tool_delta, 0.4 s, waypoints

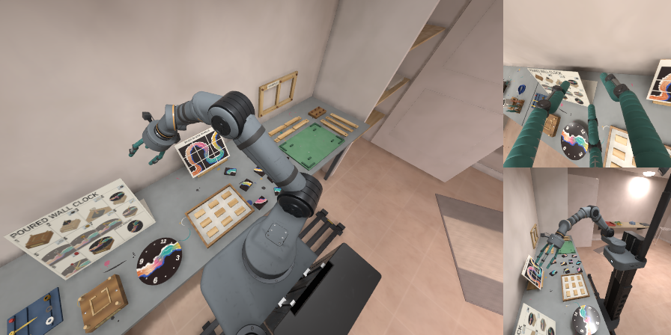R -450 545 502, -72 69 11, 5 -10 99, 73. Base. Head -41 52. Camera 955, 0 78 62, 100 0 0

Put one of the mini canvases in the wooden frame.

R394612527467491519500 B500500500 E501500
